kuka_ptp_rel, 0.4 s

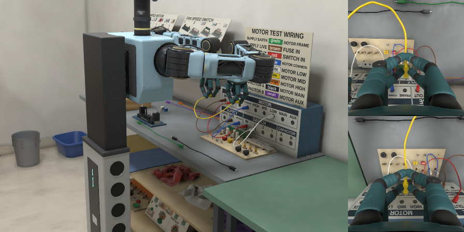R joints 85 31 -82 101 86 -96 -21, 458 -85 1018, 0 1 -100, 0 100 1, 0, tips 18 -4 130, 19 5 130, -19 10 131, -19 -12 131. L joints 95 32 -94 107 94 -88 -15, 428 66 1018, 0 1 -100, -1 100 1, 0, tips 18 4 131, 19 -6 132, -19 -10 130, -19 11 130. Torso joints 740. Base. Camera -675 -1408 1437, 51 82 -27, 85 -53 1

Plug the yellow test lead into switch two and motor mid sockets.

R: PTP_REL {A1 -0.08, A2 0.22, A3 0.01, A4 -0.15, A5 -0.01, A6 0.10, A7 -0.37}
L: PTP_REL {A1 -0.02, A2 -0.35, A3 -0.03, A4 -0.39, A5 0.02, A6 -0.05, A7 -0.04}
L: GRIP(0.4)
SET_base({forward 0.9, left -17.5, turn_left -0.92})
